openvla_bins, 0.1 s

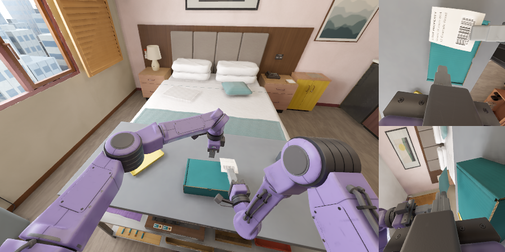R 188 211 660, -4 -56 83, -1 83 56, 0. L 106 138 689, 0 77 64, -13 63 -76, 0. Base. Camera 1551, 0 -77 -64

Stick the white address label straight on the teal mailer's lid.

112 129 127 128 128 128 0 128 128 128 128 128 128 0 128 128 128
